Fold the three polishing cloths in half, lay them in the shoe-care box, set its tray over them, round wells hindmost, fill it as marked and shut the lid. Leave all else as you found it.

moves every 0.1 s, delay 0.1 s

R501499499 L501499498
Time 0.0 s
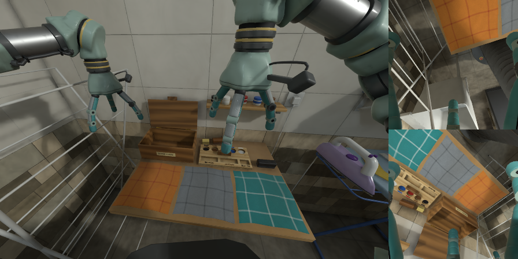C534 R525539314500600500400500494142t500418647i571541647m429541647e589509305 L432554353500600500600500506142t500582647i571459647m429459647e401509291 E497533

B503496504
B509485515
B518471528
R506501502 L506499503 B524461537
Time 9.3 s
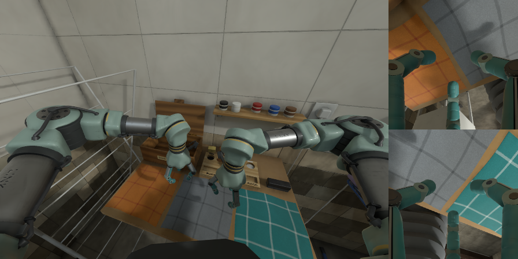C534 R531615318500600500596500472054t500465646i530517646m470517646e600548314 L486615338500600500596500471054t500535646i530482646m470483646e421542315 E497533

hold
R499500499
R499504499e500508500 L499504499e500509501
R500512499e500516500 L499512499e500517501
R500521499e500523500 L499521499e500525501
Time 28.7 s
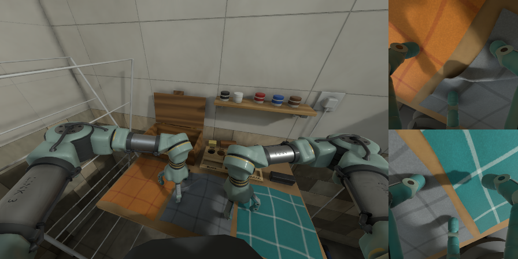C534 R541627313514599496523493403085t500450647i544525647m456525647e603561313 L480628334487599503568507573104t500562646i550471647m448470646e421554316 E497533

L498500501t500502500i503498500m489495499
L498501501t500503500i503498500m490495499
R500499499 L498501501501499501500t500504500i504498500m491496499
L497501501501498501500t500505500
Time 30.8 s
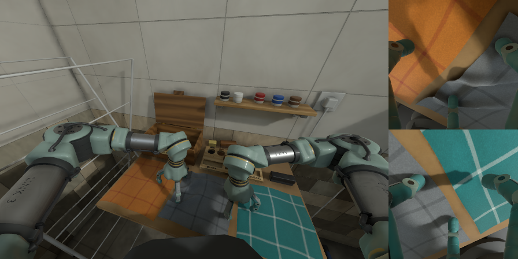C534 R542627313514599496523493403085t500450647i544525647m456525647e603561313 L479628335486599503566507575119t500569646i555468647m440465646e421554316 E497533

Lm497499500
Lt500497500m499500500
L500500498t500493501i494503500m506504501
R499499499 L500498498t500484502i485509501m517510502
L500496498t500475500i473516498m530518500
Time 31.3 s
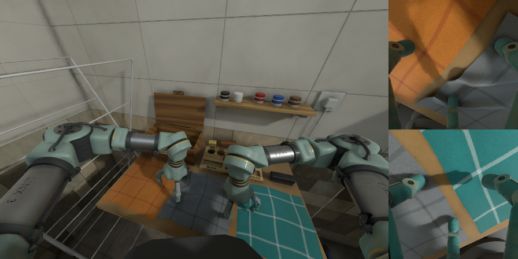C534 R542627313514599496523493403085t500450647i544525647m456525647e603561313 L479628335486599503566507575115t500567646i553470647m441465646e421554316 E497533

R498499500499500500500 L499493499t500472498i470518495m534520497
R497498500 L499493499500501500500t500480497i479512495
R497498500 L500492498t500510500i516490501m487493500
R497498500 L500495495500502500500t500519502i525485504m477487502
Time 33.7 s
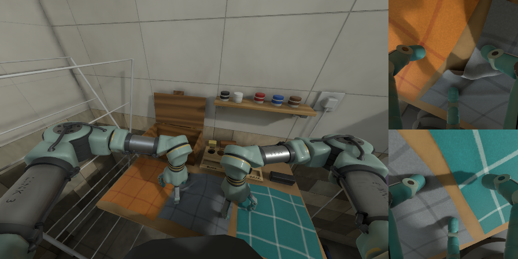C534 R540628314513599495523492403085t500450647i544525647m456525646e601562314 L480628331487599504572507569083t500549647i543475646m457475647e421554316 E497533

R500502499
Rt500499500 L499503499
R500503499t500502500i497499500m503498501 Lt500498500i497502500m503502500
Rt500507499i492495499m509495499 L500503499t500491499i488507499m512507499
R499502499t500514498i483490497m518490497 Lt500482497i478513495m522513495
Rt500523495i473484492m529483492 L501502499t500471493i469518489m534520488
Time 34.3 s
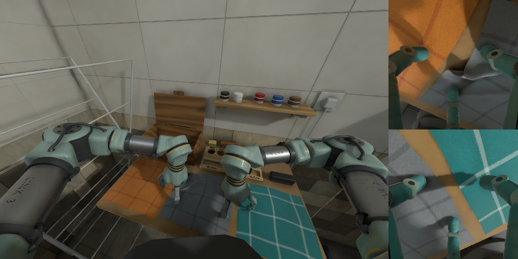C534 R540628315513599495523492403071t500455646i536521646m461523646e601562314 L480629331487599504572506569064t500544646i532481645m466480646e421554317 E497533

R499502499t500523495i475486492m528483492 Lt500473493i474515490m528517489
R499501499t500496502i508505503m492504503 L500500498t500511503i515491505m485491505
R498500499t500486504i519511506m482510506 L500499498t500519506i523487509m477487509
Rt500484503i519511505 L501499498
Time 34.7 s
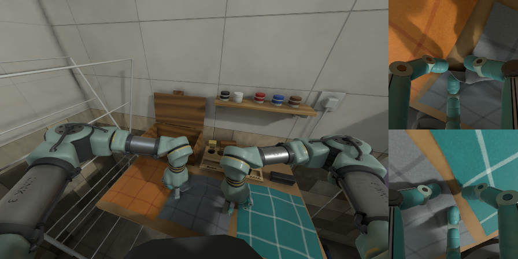C534 R539629314514599495523492403047t500468644i529517646m473515644e601563314 L480629331486599504572507569046t500531645i527484645m473485645e421554317 E497533

R498501500t500489503i506503501m491505502 Lt500509503i506496502m492496502
R498502501t500490502i501500500m492504502 L502502500t500513502i499501500m499499501
R497502501t500492502i498499500m494503502 L502503500t500518502i483510495m514508496
R497503501t500491503m493503503 Lt500493497i461523484m537522485
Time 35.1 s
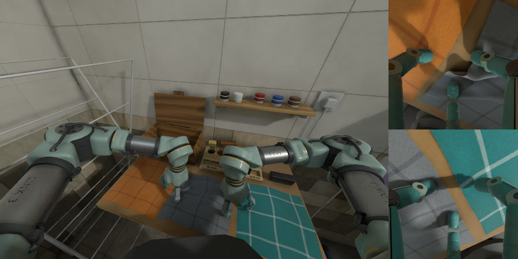C534 R539629315514599496523492403058t500465645i535520646m470518645e600563315 L481629331486599504572507569057t500536646i533481647m470482646e421554317 E497533

R497503501t500496502i499500500m496501502 L502503500
R497503501t500504500i492496498m505496499 L502503499t500499501i513492504m486492504
Rt500512497i482489495m515489495 Lt500501503i523485509m476485509
R497503500t500520493i473484489m525483489 L500501497
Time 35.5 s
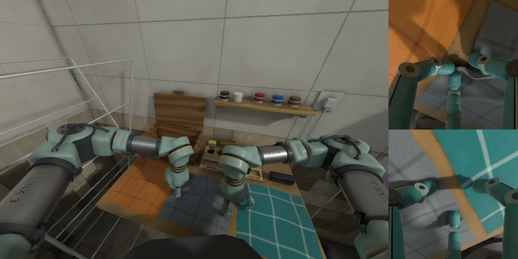C534 R538629315513599496523493403045t500469645i527516645m475516645e600563315 L481629331487599505572506569035t500531645i520489645m480489644e422554317 E497533

R497501499t500522492i475485488m526483487 L500502497t500501503i507495502m492495502
R498500499t500514496i486492494m515491494 L500503497m496497501
R498500499t500504500i497498500m504498500 L501503497t500500501i498501500m500500501
R498501499t500494504i505504505m494504505 L501504497499500501500t500494498i490506497m509505498
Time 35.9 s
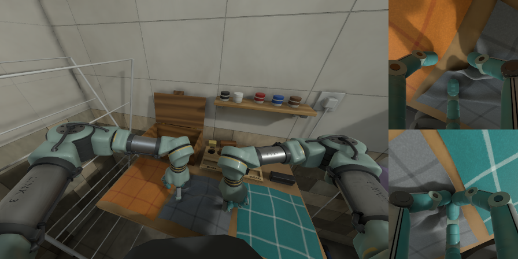C534 R538630315514599495523492403001t500489640i508503637m495502637e599563315 L482629331487599505572506569045t500530647i527484647m475485646e422554317 E497533

Rt500487506i512508508m486509508 L501503496t500487495i482511492m517510493
Rt500486505i515510508m482511508 L501503497t500481492i476514488m524515488
R498499500t500459508i502501503m498501503 L500502497t500485495i484509493m516510492
Rt500463506i484491492m513492494 Lt500510505i513492507m486492507
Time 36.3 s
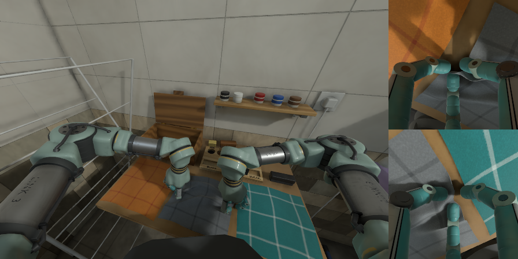C534 R537630315514599495523492403025t500478643i520511645m484509643e599563316 L482630331486599504572507569005t500514640i508497638m492497638e423555317 E497533

R499500500t500479505i471483481m526485484 Lt500517507i519488509m481488509
R500502501t500493501i473485481m526485482 Li519488508m481488508
Rt500513494i469483483m531484483 Lt500512504i507496502m489494503
Lt500510503m491495503
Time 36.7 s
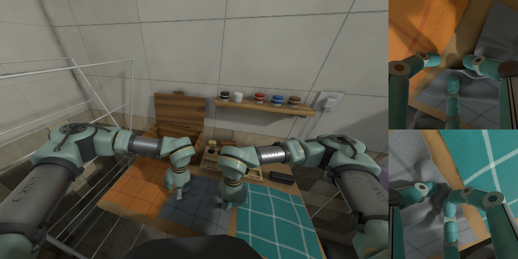C534 R537629315513599496523493403014t500470644i506495639m496493638e599563316 L482629331486599504572507569036t500524645i526485648m480488645e423554318 E497533

Rt500511495i467490482m532490482 Lt500510503i498501499m491495503
Rt500505499i468493480m530495481 Lt500511503m490495503
Rt500495506i508514504m489515505
Ri524526501m473525502 Lt500510503m490495503
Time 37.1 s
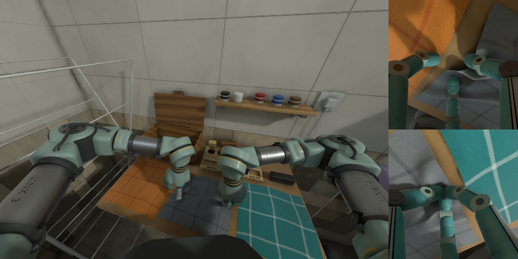C534 R537629315514599496523493403014t500477642i505491645m496489644e599563316 L482629331486599504572507569038t500526646i525486647m478487646e423554317 E497533

Ri526528499m471527500 Lt500510503m490494503
Rt500495503i518517500m473528498
Rt500495502i504504500m481522497 Lt500510503m490494503
Rt500494502i498498501m489515498 L500503499
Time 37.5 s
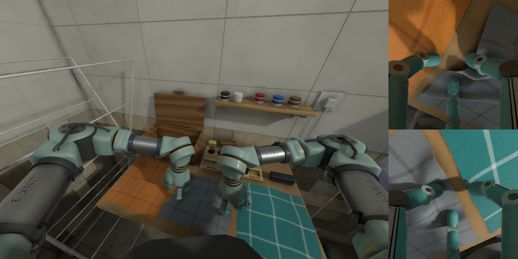C534 R537629315513599496523493403047t500476645i528517646m469520643e599563316 L482629331487599504572507569040t500528646i525486647m477486646e423554317 E497533

Rt500493502i497497501m497505502 Lt500510503
Rt500492503i498498501m500502504 Lm490495503
R501501499t500491503m502500505 L500503499
R501498499t500490503m503499505 L500500499
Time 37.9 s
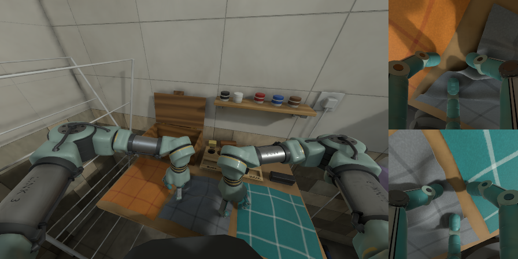C534 R537629315513599496523493403045t500475646i525514647m468521645e599563316 L482629331487599504572507569041t500528647i525486647m476486647e423554317 E497533

R501494499m504498504 L500495499
R501489500t500491502m505497503 L500490499
R500484500t500498500m506496501 L501485499500501500500t500504501
R498482498501495501500t500504499m505495499 L502482500500505499500t500495499m502501499
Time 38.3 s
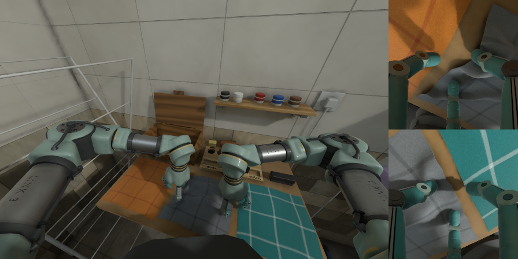C534 R538626315513599495523492403047t500466648i524514647m473518649e599561315 L482626330486599504572507569053t500537649i525486647m467482649e423552316 E497533

R496484494500491503500t500506499m503496498 L503483501499509497500t500492498m507504498
R492487491500487504500 L507485505498512497500t500492498m508504498
R489489489500486504500t500502499 L511488509497514496500
R486491487500486504500 L516489512497514496500
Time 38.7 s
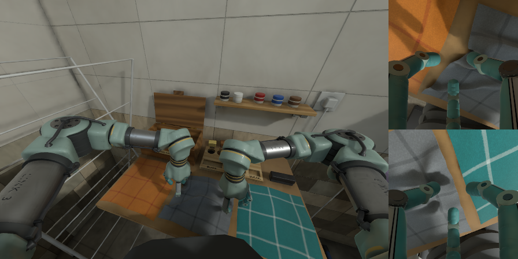C534 R535621313510599497536494407040t500472647i524514647m476514647e599558316 L485621332490599503580506559042t500528647i525486647m475485647e423549317 E497533

R484493485500486505500 L518491513498514496500
R482495483500486505500 L519493514498514496500
R482496482500486505500 L518495513498515496500
R482498482500486504500 L518497513498515496500
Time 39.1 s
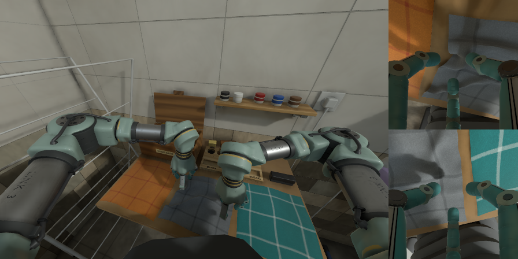C534 R529620308505600499551496414040t500472646i524514647m476514647e595558317 L491619337495600502590504544041t500528647i525486647m475486647e427548317 E497533

R482501482500486503500 L518500511499514497500
R482503483500487503500 L517502510499513497500
R484505484500489502500 L516504509500511498500
R487504487501491502500 L513503507500509498500
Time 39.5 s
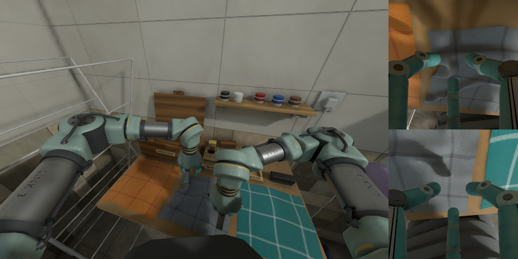C534 R524620302502600499563498422040t500472646i524514647m476514647e591559319 L497619341498600500595501531041t500528647i525486647m475486647e431548318 E497533

R490503489501493502500 L510503505500506499500
R494502493500496501500 L505501502500504499500
hold
hold
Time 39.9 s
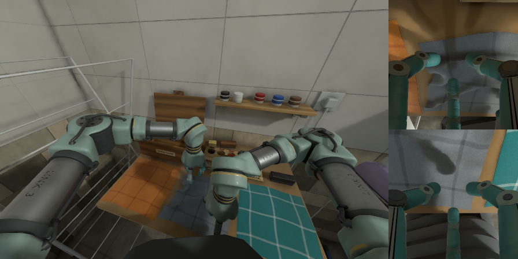C534 R521622299500600500569499427040t500472646i524514647m476514647e587561321 L500621343500600500597500523041t500528647i525486647m475486647e435550319 E497533

hold
L499500499500501500500i499501500m501501500
R499501499 L499502500500503500500t500497500i497502500m503502500
R499503499 L498504500500506500500t500495498i495503498m506503498
R499504499 L498505500500509500500t500496500i497502500m503502500
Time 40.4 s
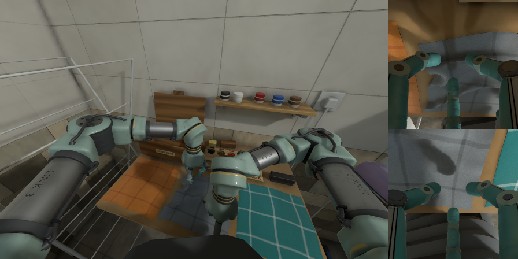C534 R521622299500600499569499427040t500472646i524514647m476514647e587561321 L500621343500600500598500521037t500526647i523487647m477487647e435550319 E497533

R499505499 L498507501500511500500t500495498i494503498m506504498
R499506498501500500500 L498508501500512500500t500490496i488507494m513507494
R500507498 L498509502500513499500t500499500i499500500m501501500
R500508498 L497509502500513499500t500495499i494504498m507504498
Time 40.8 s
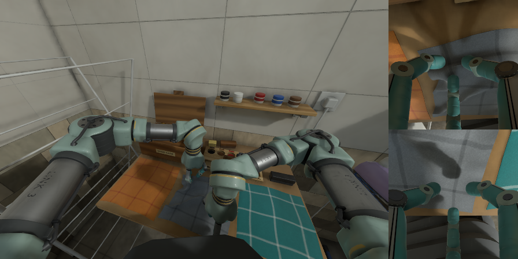C534 R521625299500600500569500427040t500472646i524514647m476514647e586563321 L500624344500600500600500508017t500518644i514492643m487492643e435551319 E497533

R499507499 L497508502500513500500t500503503i504498504m497498504
R499506499 L498507501500511500500t500499500i498501500m502501500
R499504499 L499505500500509500500t500491496i489506494m511506494
L499504500500506500500t500499500i499501500m502501500
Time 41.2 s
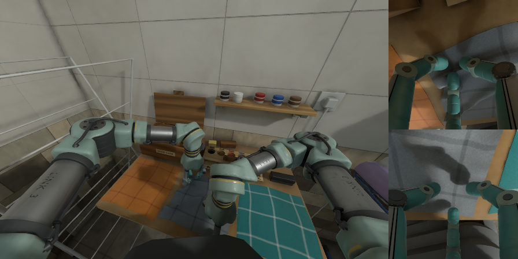C534 R521627299500600500569500427040t500472646i524514647m476514647e586565321 L499627345500600500600500493017t500518645i514492645m487492645e435553319 E497533

R500501499 L499502499501504500500t500494498i493504497m507505497
L499500499t500504502i505497503m495497503
Lt500498500i498501500m502501500
L499498499500500500500t500497499i497502499m503502499
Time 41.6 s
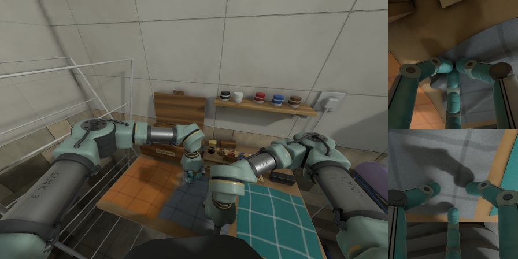C534 R521628299500600500569500427040t500472646i524514647m476514647e586565321 L499628345500600500599500489008t500514644i510494643m492495643e435553319 E497533

Lt500498499i498501499m502501499
Lt500500501i500500501m500500501
Lt500502502i502498502m498498502
Lt500503502i503498502m497498502
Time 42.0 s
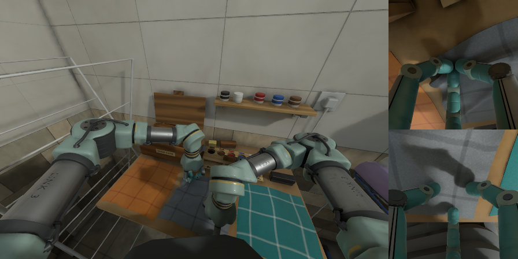C534 R521628299500600500569500427040t500472646i524514647m476514647e586565321 L499628345500600500599500489005t500513644i509495643m493496644e435553319 E497533

R499499499 L500500499t500502501
R499500499 L500501499i502499501m498499501
R499501499 L499502499
R499502498 Li501499501
L499501499m499499501
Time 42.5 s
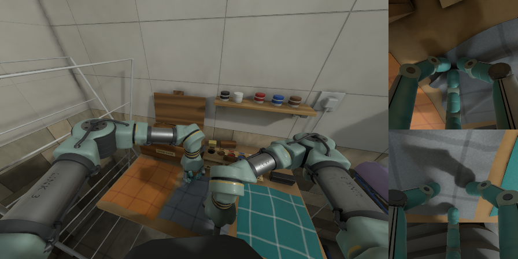C534 R521629299500600500569500427040t500472646i524514647m476514647e586565321 L499629345500600500599500489010t500515646i511493645m490495645e435553319 E497533

R499501499 L499501499i501499501
R500501499
L500501499m498499501
L499501500
L499501501500501500500
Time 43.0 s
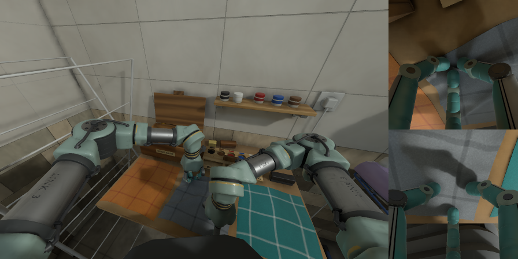C534 R521629299500600500569500427040t500472646i525514647m476514646e586566321 L499629345500600500599500489011t500515646i512493646m490495645e435554319 E497533

R500500499500499500500 L499501504500502500500
L499501506500502500500
R500501499500498500500i499501500 L499500509500503500500t500501501
L498501510500504500500
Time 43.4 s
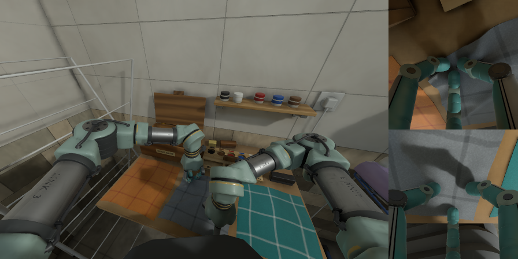C534 R521629299500600500570500428040t500472646i524514647m476513646e586565321 L499629347500600499599500486012t500515646i511493646m487495646e436554320 E497533

R500500499500498500500 L498501512501504500500
Rm500501501 L498501512501504500500
R500501499500498500500 L498501513501504500500
R501501499500498500500m500502501 L498501513501504500500
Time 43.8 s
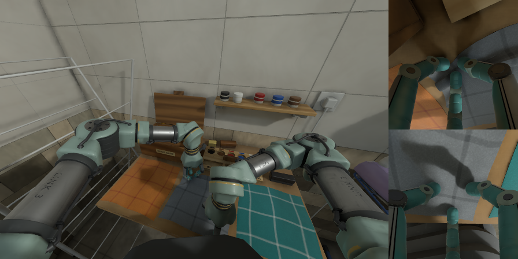C534 R521629300500600500571500430040t500472646i524514646m476513646e586565321 L498629351500600499598500482014t500516647i512492646m485497646e437553320 E497533

R501501499500498500500 L498500512501503500500
R501501499500498500500 L498500511501503500500
Rm500503501 L499501508
L499501506501502500500
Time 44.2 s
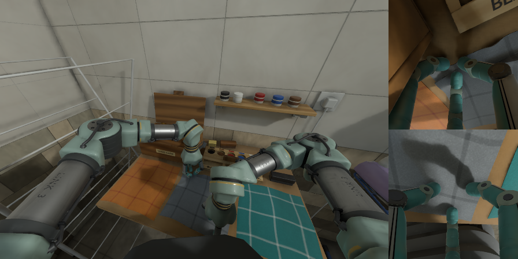C534 R521629300500600500573500431040t500472646i524514646m475512646e587565321 L498629354500600499598500478014t500516647i511492646m484497646e439553320 E497533

Rm500504501
L499501504
Rm500505501
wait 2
R501498499i500499500m500506501 L499499502m505497500
R501496499 L498496501
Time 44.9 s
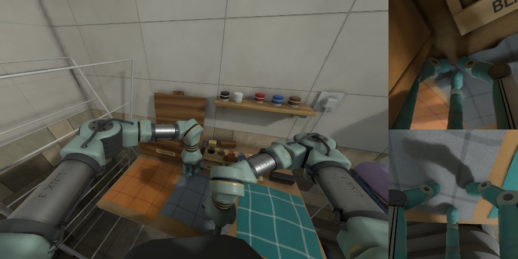C533 R521629300500600500573500431039t500472646i524514646m476513646e587565321 L498629355500600500597500478013t500516647i509492645m484497646e439553320 E497533

R502493499 L498493499500501500500t500499500
R501490500t500499500i501501500m498502500 L498490496i503500501
R501489501m498498499 L498488493500500499500t500501500i504499501m500498500
R502489501500501500500t500497500i503502500m497498499 L497487491500498499500t500502500i504499501m497498500
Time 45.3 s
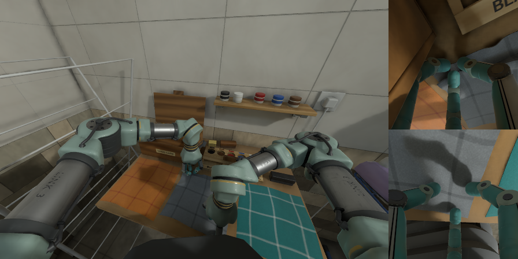C534 R521627299500600500573500431042t500471646i524514646m475518647e587563320 L497627353500600500597500477012t500515647i511493646m489494646e437551319 E497533

R503490503500502500500 L496488490500496500500t500507500i507496500m493495500
R504491506t500496500i503502500m497500500 L496490491500495500500t500503500i504498500m495497500
R505492509500502500500 L496491491500494500500t500506500i507496500m493496500
R506493511500502500500t500497500i503502500m497501500 L496492492500494500500t500503500i504498500m496498500
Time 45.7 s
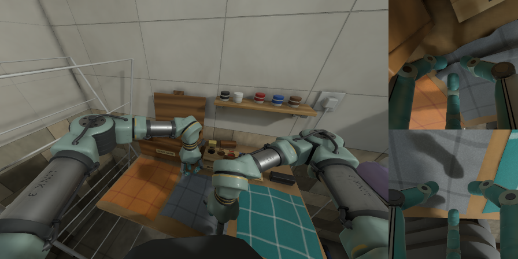C534 R523624301500600500572500430047t500468646i527516646m473516646e589561320 L497624351500600500598500480023t500520647i517490646m484490646e435550319 E497533

R506494512500502500500 L496492491500494500500t500506500i505497500m494497500
R506494513500502500500t500497500i504502500m497502500 L495493491500494500500m497498500
R506495513500503500500 L495494491500494500500t500505500i505498500m495497500
R506496513t500496500i504502500m496502500 L495495491500494500500
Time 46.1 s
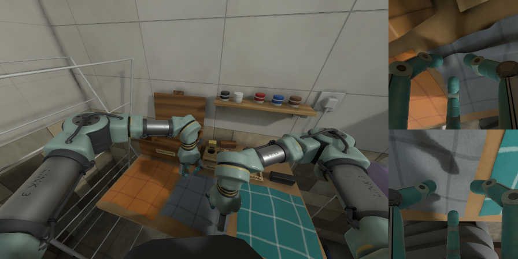C534 R525622305500600500570500429053t500465646i530518647m470517647e593559318 L495622348500600500599500488035t500526647i522487646m478487646e433548318 E497533

R505497513500502500500m497502500 L496496491500495500500t500505500i505497500m495497500
R505498513500502500500t500496500i503502500m496502500 L496497492500495500500i503498500
R505499512501502500500t500496500i503502500m497502500 L496498492500494500500t500507500i506496500m494497500
R505499512501502500500t500496500i503502500m497502500 L496499492500494500500t500504500i503498500m497498500
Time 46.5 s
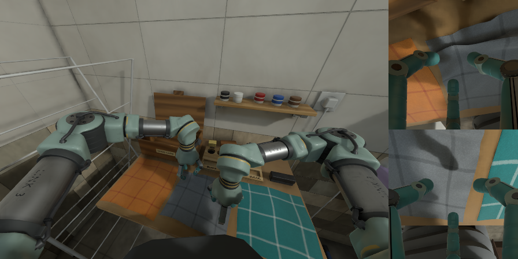C534 R527621310500600499568500427063t500460646i534520647m466520647e597558316 L494621346500600500600500495047t500531647i527485646m473484646e430547318 E497533

R504499511500502500500t500496500i504502500m496503500 L496499492500494500500t500508500i507496500m493496500
R504499511500502500500t500496500m496502500 L496499492500494500500t500503500i503498500m497498500
R504499511500502500500t500495500i505503500m495503500 L496499492500494500500t500509500i508495500m492495500
R505499512500502499500 L496500492500494500500t500503500i503498500m497498500
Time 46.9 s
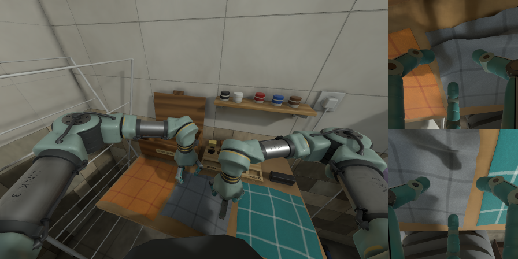C534 R529622315499600500566500425073t500455646i538522647m462522647e599558315 L493621343500600500600500503060t500538647i533481647m467481646e428547318 E497533

R505499512500503499500t500495500i505503500m495503500 L496500492500494500500t500510500i509495500m491495500
R504499512 L496501492500495500500t500503500i503498500m497498500
R503500511501502500500t500495500i505503500m496503500 L496500493500495500500t500509500i508495500m492495500
R503500510m497502500 L497501493500495500500t500503500i503498500m497498500
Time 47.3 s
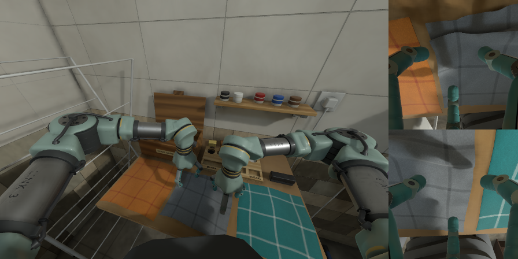C534 R530622319500600499564499423083t500450646i543525647m457525647e600557315 L492621341500600500600500509076t500546647i539477647m461477647e426548317 E497533

R502500507501501500500t500497500i503502500m497502500 L498500495500496500500t500507500i507496500m493497500
R502499505500501500500t500498500m498501500 L499500496
L499499497500499500500
Lm499499500
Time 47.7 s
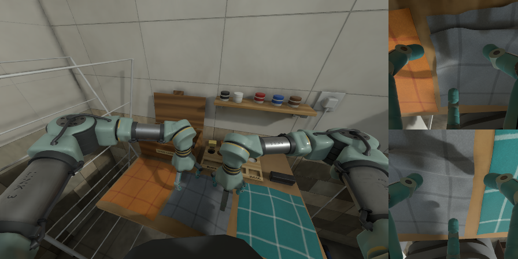C534 R531622322500600500563500422091t500446646i546527647m454527647e601557314 L491621340500600500599500514091t500553647i546473647m454474647e425548317 E497533

hold
hold
R499500499 L499500498
R498502498500501500500 L499502498
R497504497 L500505496
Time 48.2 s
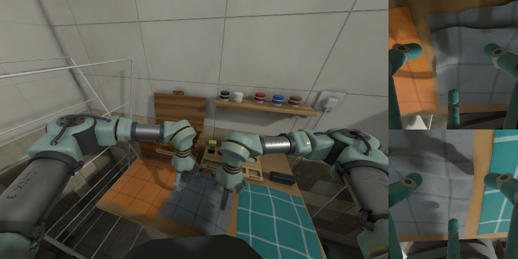C534 R532622322500600500563500422091t500446646i546527647m454527647e601557314 L491622339500600500599500514092t500554647i547473647m454473647e425548317 E497533

R496506496500502500500 L500507496500501500500
R495508495 L500509494
R495510495500502500500 L500510494
R495509495 L500510494500501500500
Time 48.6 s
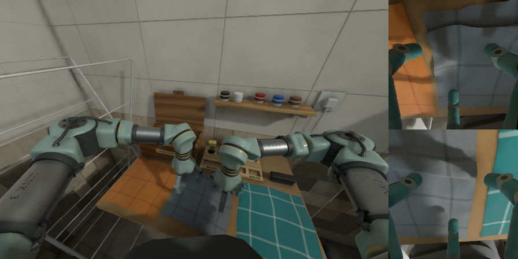C534 R530625321500600500561500421091t500446646i546527647m454527647e599560315 L491625338500600500599500513092t500554647i547473647m454473647e425551317 E497533

R495508496501502500500 L500509495
R496506496 L500507496500501500500
R497505497 L500505496500501500500
hold
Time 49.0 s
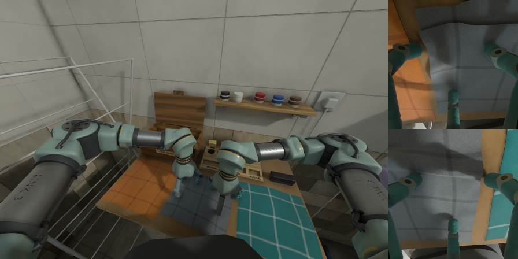C534 R529628320500600500560500420091t500446646i546527647m454527647e598562315 L491628337500600500599500512092t500554647i547473647m454473647e425552317 E497533

hold
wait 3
R500500498 L499500499
R500501498 L499501499
R500502499
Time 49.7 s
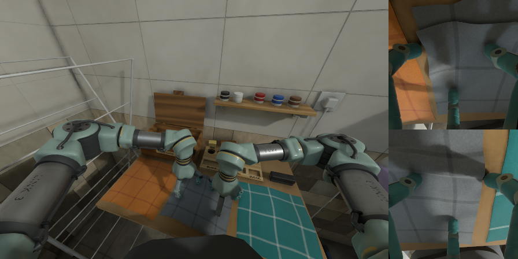C534 R529629320500600500560500420091t500446646i546527647m454527647e598563316 L491629336500600500599500512092t500554647i547473647m454473647e425553317 E497533

R499501499 L500500499
R499502499 L500500499
R499501499
Rt500501500i499499500m501499500
Rt500506500i493496500m507495500 L499501500t500493500i492505500m508505500
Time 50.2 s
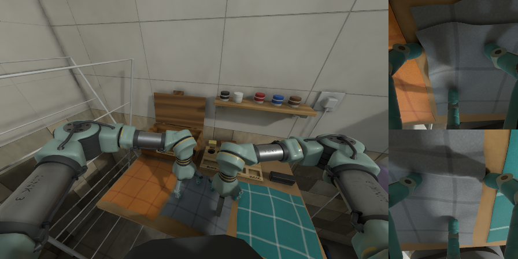C534 R529629320500600500560500420091t500446646i547527647m454527646e598563316 L491629336500600500599500512092t500554647i547473647m454473647e426553318 E497533

R500500500t500512499i485491499m514491499 L500501500t500486499i482511498m518511498
Rt500520497i474485495m526485495 L500500500501500499500t500476496i470517493m530518493
R501501501t500523495i472484492m530483492 L500500501t500473493i469518489m534520489
R501500501501500499500t500494501i508505501m493504501 Lt500480495i481511494m521512493
